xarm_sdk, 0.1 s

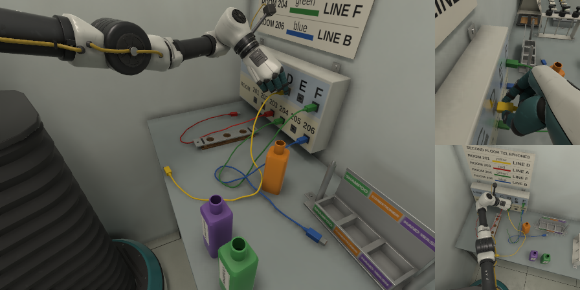R 687 -348 195, 51 -27 -82, -50 -87 -3, 1, tips 8 37 122, 15 60 126, 7 45 63, -10 43 56, -22 42 51. Base. Camera 133 -635 442, 56 57 -60, 70 -71 -2
arm.set_servo_cartesian([686.8, -347.7, 194.5, -177.8, -35.2, -31.3])
arm.set_gripper_position(6)
arm.move_thumb(8.1, 36.9, 122.0)
arm.move_index(15.5, 60.1, 125.6)
arm.move_middle(6.7, 45.0, 63.2)
arm.move_ring(-10.3, 42.8, 55.9)
arm.move_little(-22.1, 42.3, 50.9)
base.move(0.0, 0.0, 0.0)

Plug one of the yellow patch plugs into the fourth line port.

arm.set_servo_cartesian([693.0, -350.7, 195.7, -177.5, -35.7, -31.0])
arm.set_gripper_position(0)
arm.move_thumb(18.0, 62.4, 110.9)
arm.move_index(21.7, 29.5, 110.6)
arm.move_middle(6.6, 44.4, 63.7)
arm.move_ring(-10.7, 42.4, 55.7)
arm.move_little(-21.7, 42.3, 50.7)
